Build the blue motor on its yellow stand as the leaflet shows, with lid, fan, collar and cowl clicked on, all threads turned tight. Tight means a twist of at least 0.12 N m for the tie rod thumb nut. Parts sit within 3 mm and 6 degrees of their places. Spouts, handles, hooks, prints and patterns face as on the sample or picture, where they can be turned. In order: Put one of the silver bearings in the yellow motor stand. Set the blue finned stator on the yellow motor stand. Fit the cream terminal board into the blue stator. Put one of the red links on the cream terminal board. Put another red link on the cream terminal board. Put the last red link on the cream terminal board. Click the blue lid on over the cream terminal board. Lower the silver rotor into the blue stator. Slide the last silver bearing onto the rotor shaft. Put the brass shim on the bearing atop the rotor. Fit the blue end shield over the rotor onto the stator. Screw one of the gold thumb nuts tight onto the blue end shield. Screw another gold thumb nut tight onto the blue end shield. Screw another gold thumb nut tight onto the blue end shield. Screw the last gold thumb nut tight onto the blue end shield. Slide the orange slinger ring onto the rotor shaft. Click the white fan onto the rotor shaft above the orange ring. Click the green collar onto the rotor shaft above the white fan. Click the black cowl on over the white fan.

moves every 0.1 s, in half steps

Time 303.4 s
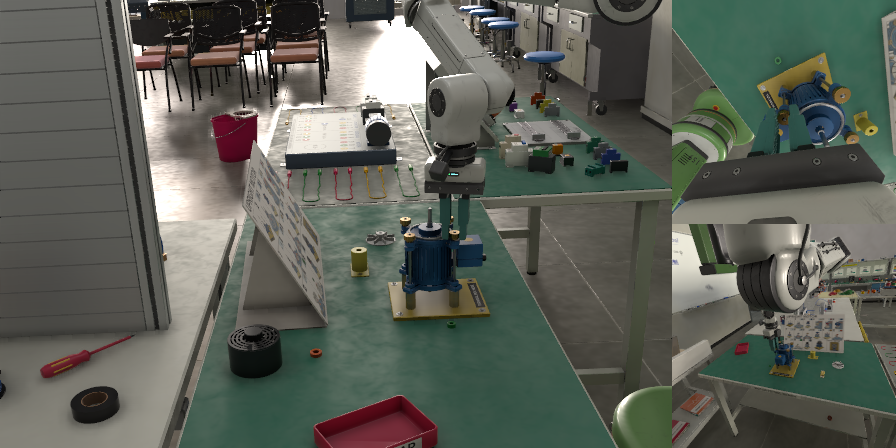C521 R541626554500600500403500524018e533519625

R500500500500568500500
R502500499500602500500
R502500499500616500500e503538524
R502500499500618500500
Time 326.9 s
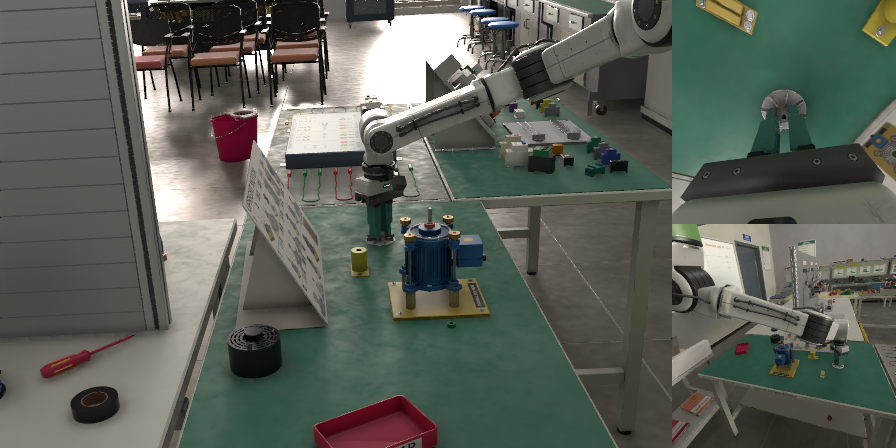C521 R513657638500600500419500441018e590568614

hold
hold
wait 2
R504468484500496500500
R509436466500492500500e532466524
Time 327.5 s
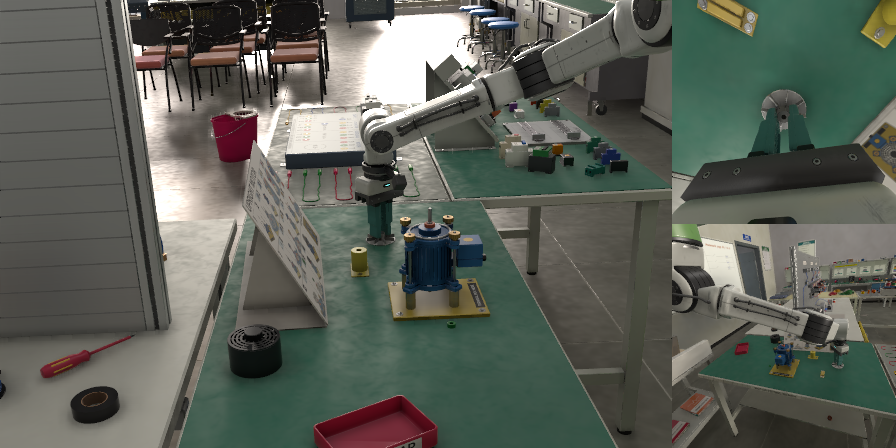C521 R513657637500600500419500441017e591568615

R515422446500486500500e542456529
R519430428499484498500
R522434417499484498500
R521432415500484500500
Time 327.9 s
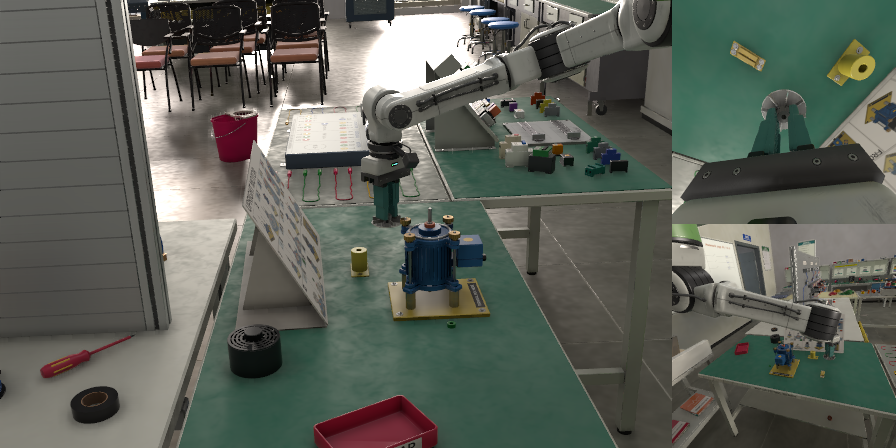C521 R516642625500600501425501434017e600560620

R520434413498482501500e525470514
R520436413498482499500
R520436413499482498500
R520436413499482498500
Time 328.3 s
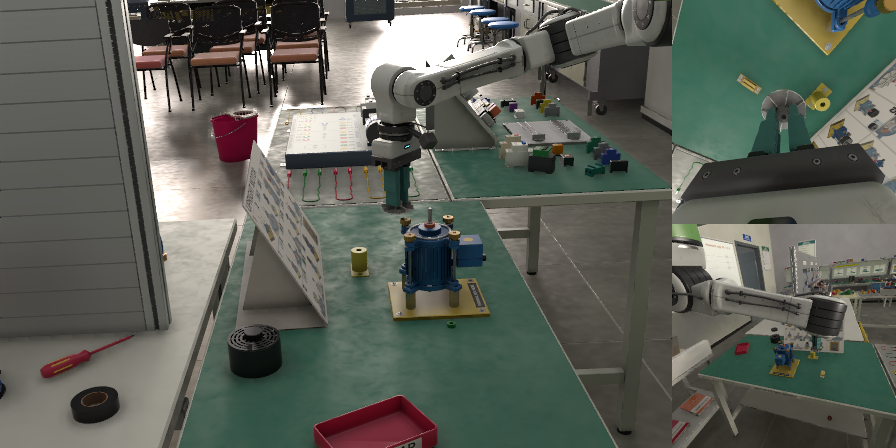C521 R521627605500600501435500424017e604554623

R520438411500484500500e495472506
R520438411498484501500e491470505
R522440410498482501500e484470503
R521442408499482498500
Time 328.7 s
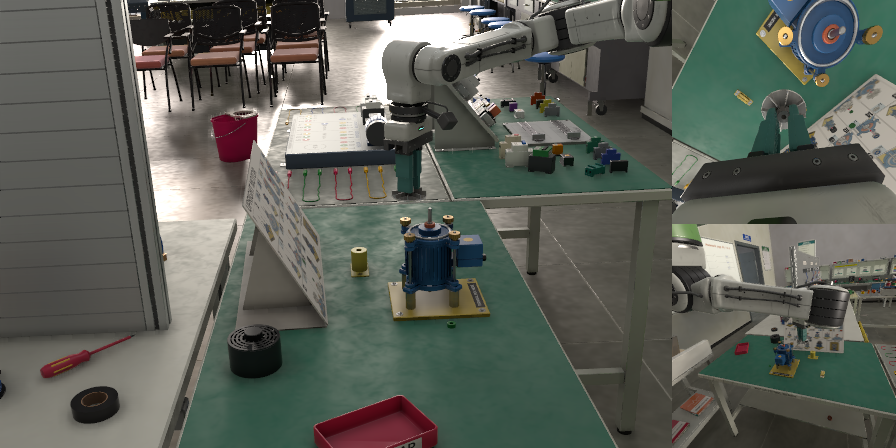C521 R525614587499600501445500417017e603548624

R522454404499482498500
R524470403499484498500
R520494413500486500500
R517510428500488500500
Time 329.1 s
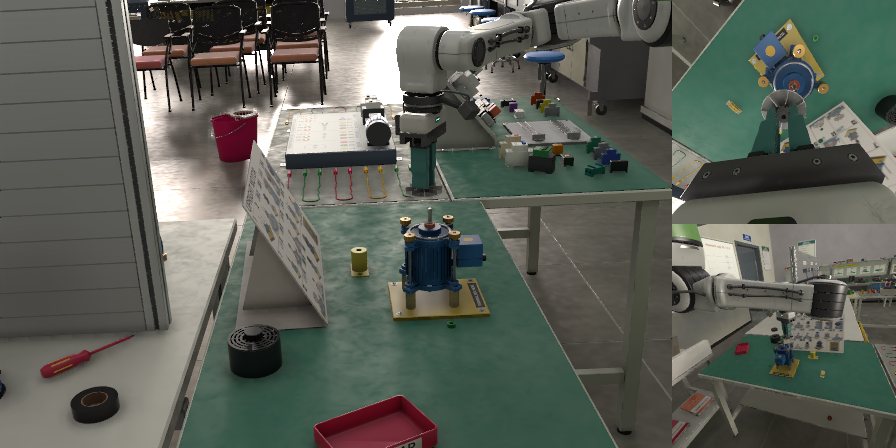C521 R529607570500600501454501411017e596547623

R509512460
hold
R500500500498500501500
R500500500
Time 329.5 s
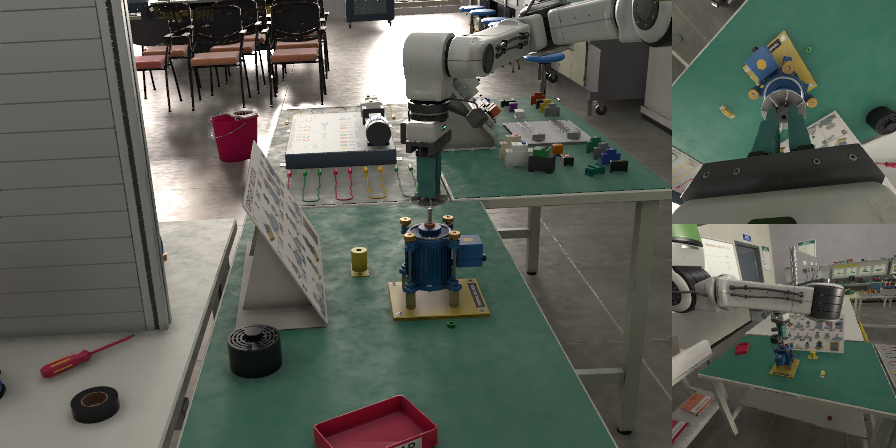C521 R531609563499600501457500410017e594549622

hold
R500506500
R501518502e502504499
R501524502
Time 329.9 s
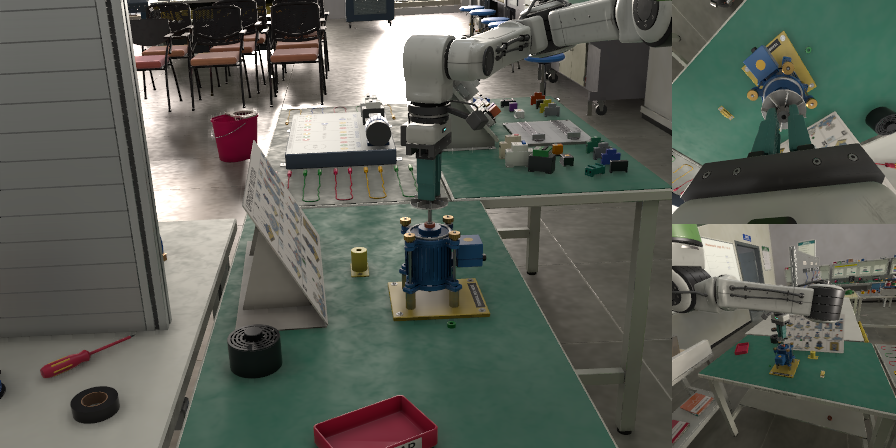C521 R531611563499600500458500409017e594550622

R501522502
R500514500
hold
hold
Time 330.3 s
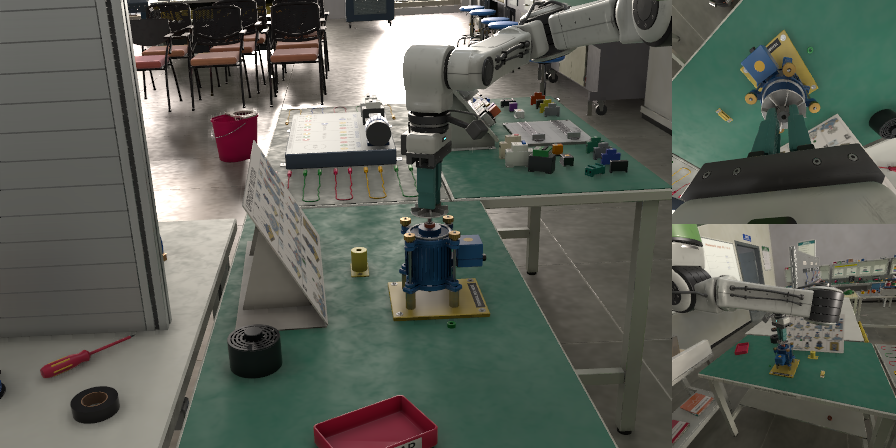C521 R531614563500600500457500409017e594551621

R498498501500500500500
hold
hold
R498512501
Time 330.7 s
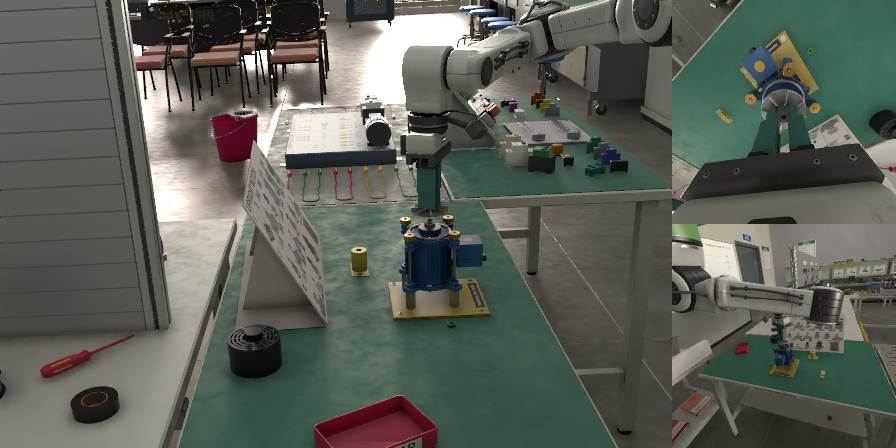C521 R531614563500600500457500410017e594551621

R498524501
R498526501
R498520501
R498512501
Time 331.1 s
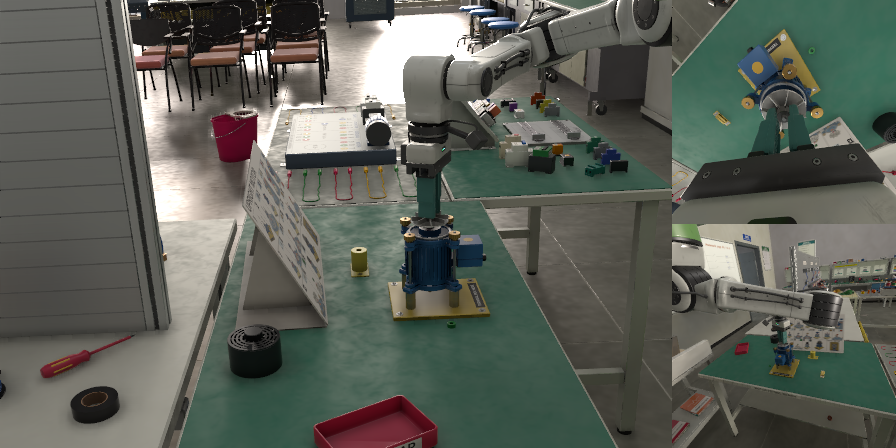C521 R531619563500600500458500409017e594554621

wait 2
R498514501
R498520501
R498526501
R498530501
R498530501
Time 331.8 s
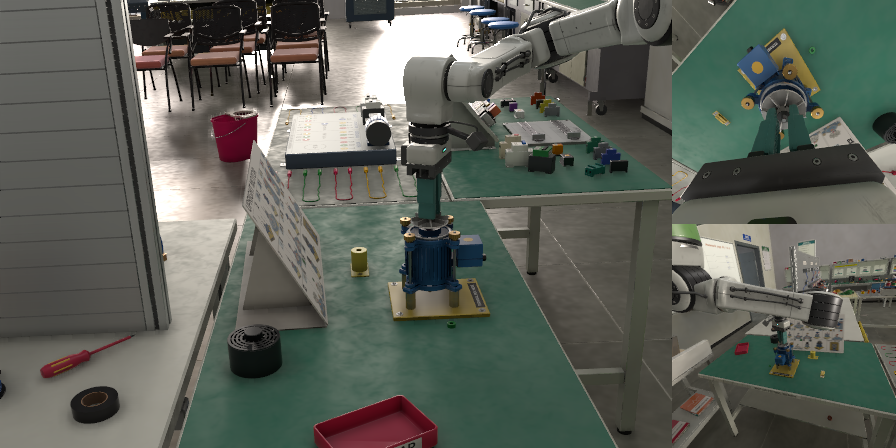C521 R531619563500600500458500409017e594554621

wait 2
R498520501
R498510501
R498504501
R498498501
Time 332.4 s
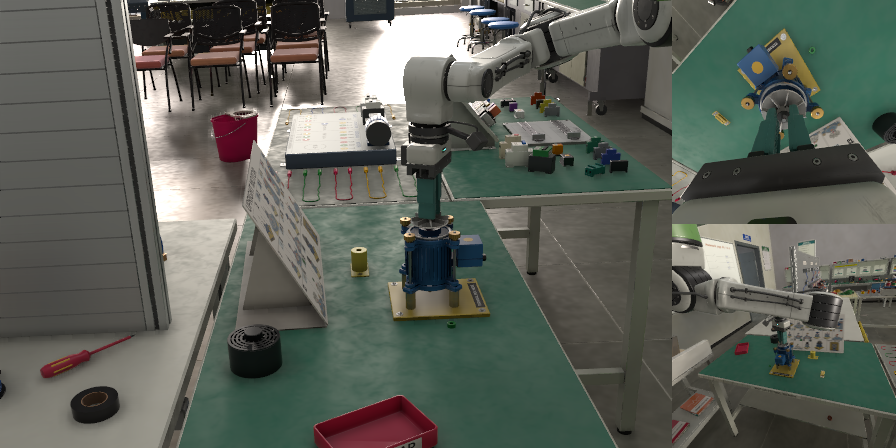C521 R531619563500600500458500409017e595555621

hold
hold
R498498501500500500512
hold
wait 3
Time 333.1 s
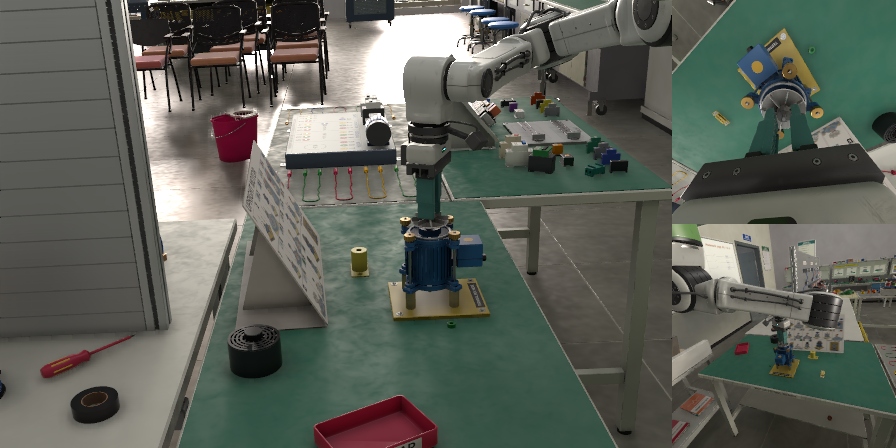C521 R531619563500600500458500409026e595554621

R500498500
hold
hold
hold
R488470487500510500506e479480500
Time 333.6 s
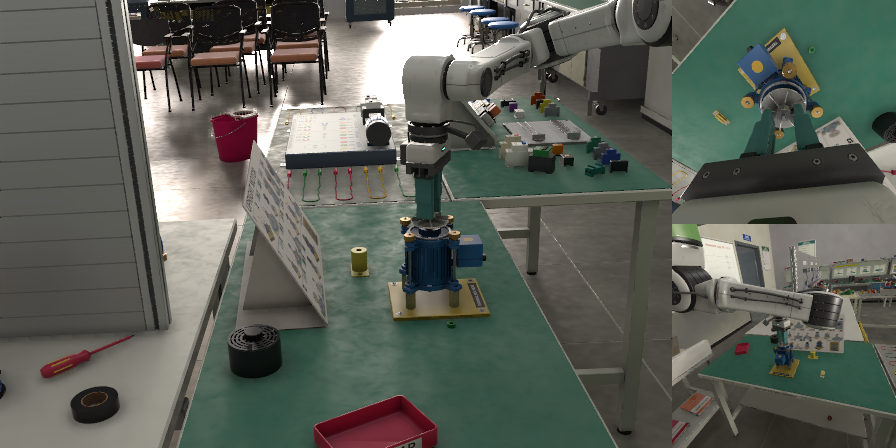C521 R531618563500600500458500409029e595554621

R477444469500522500500
R478460438500536500500
R491500413499546498500
R518544411499550498500
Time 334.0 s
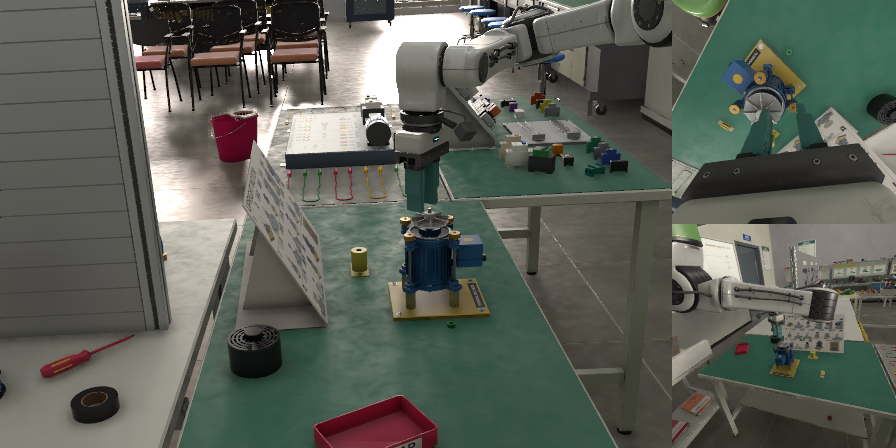C521 R527612552500600500438500422035e583554617

R540572430500552500500
R545592454501552502500
R537604469500552500500e528584475
R525612480500552500500e536582473
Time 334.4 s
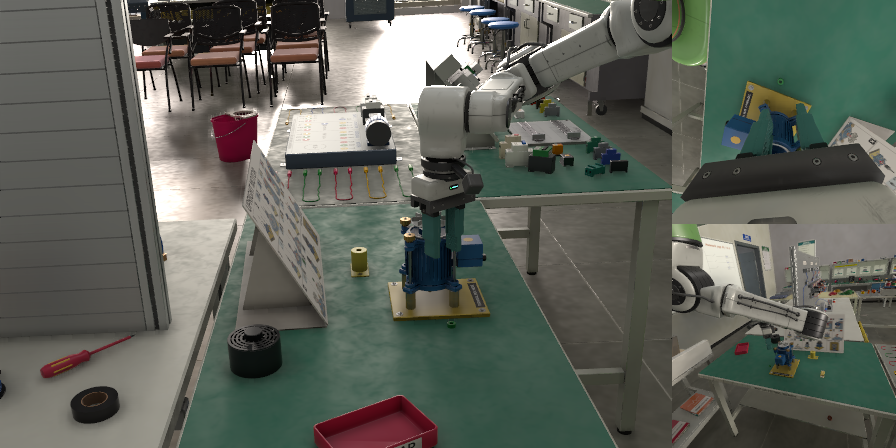C521 R535630540500600501414501449035e584571611

R519612486500550500500e539580470
R510602493500544500500e538568472
R504582499500536500500e531552477
R501548502501522502500e519530486
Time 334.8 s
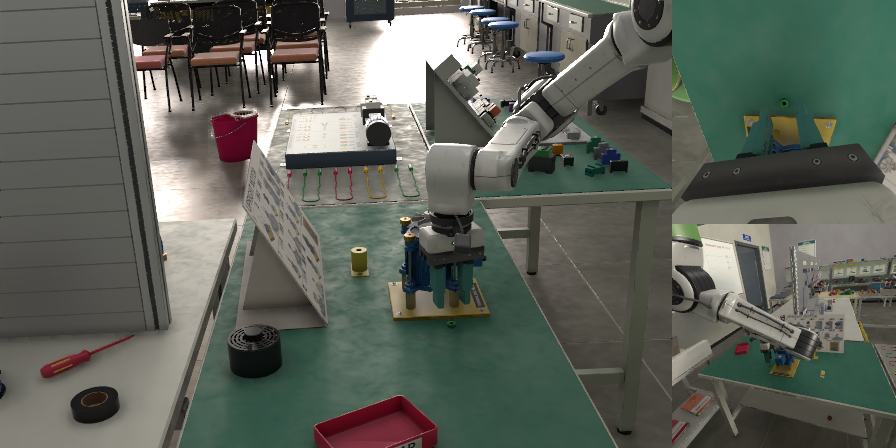C521 R537651539501600500402501479035e591585605

hold
hold
hold
hold
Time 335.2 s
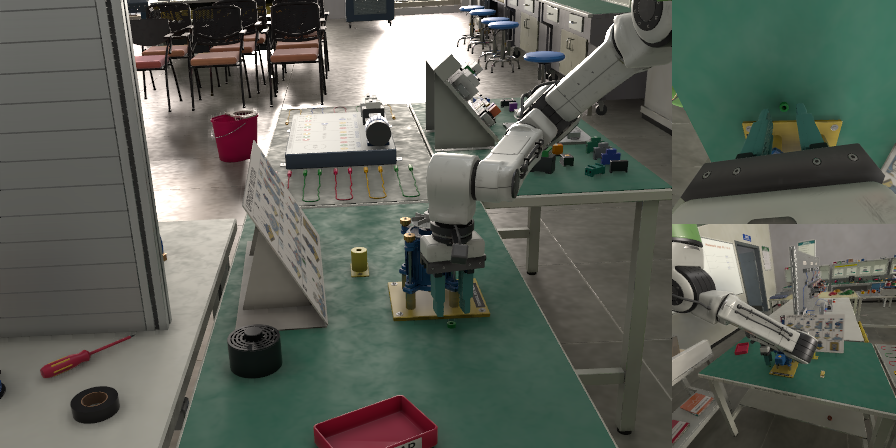C521 R537653538500600500401500483035e592586604

R500514500
R500530500
R500536500
R500528500
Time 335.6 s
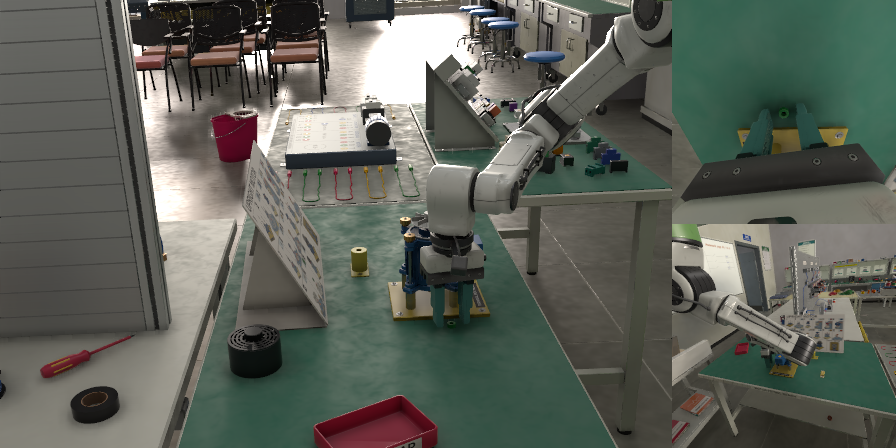C521 R537659539500600501401500483035e592588603

R502516499
hold
hold
R499500498498500501465
hold
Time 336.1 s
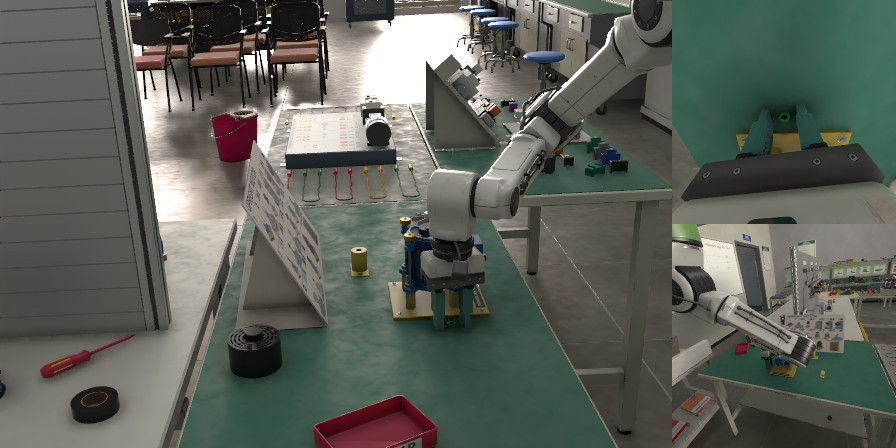C521 R538660538500600500402500483035e593589603

R500500500500500500500
hold
hold
hold
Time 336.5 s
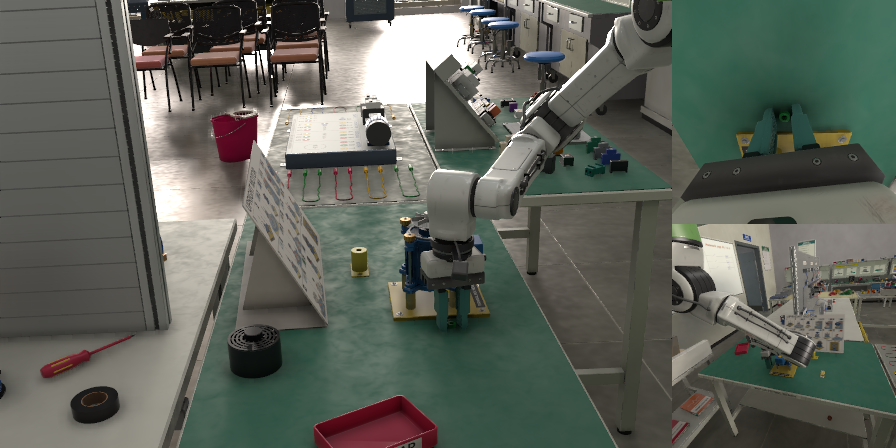C521 R538660538500600500402500483020e593589603

hold
hold
hold
hold
R498462501
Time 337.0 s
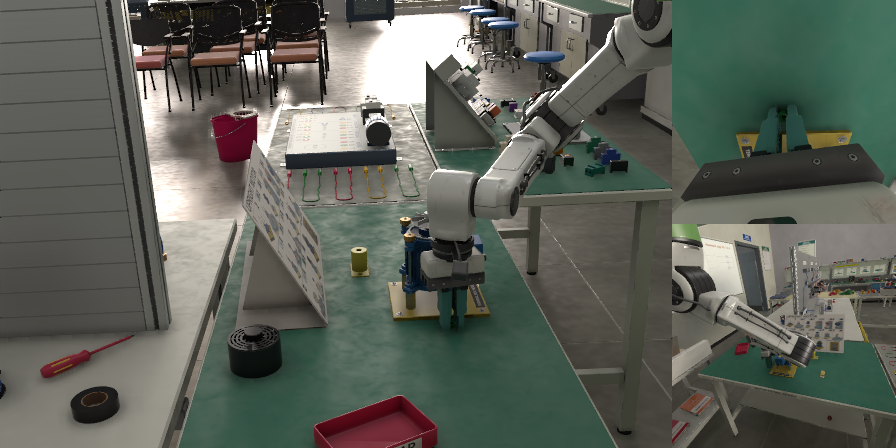C521 R538660538500600500402500483013e593589603

R498424501e488472516
R501398502e481462522
R497390505e479460521
R489388514e479458521
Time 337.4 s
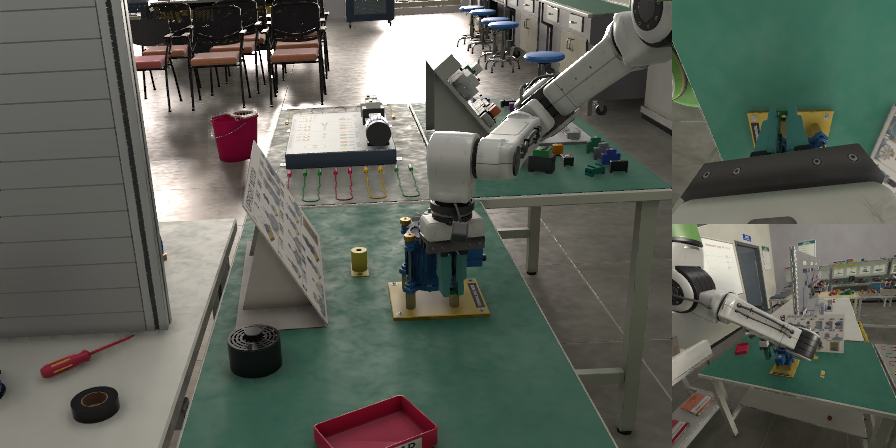C521 R537641539500600500401500483013e590583606

R481390522e477452521
R478396531499498498500e479448523
R474400541e485438527
R476416559500498500500e497410540
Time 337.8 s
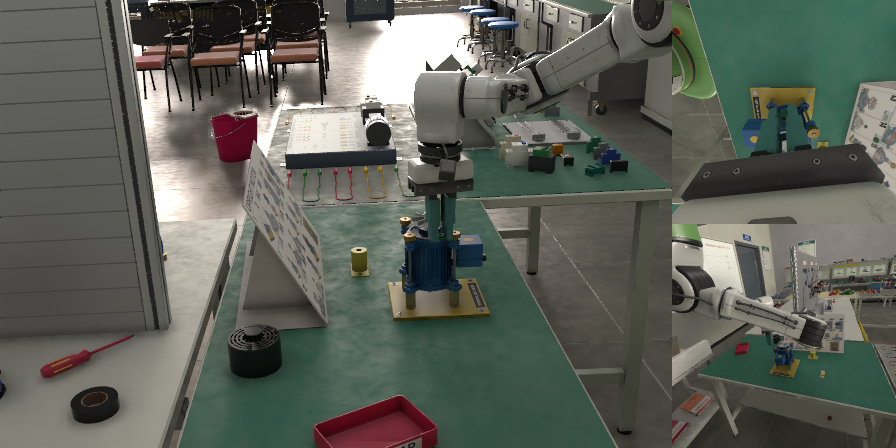C521 R533619545500600500402500482013e586572611

R479436577e519412544
R492468581e544446535
R506494571
R508506543
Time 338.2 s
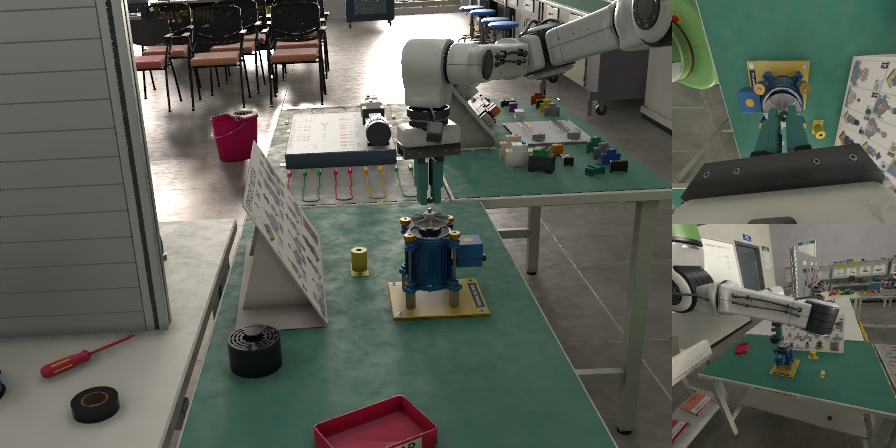C521 R531611560500600500402500481013e594559619

R505504517
hold
hold
hold
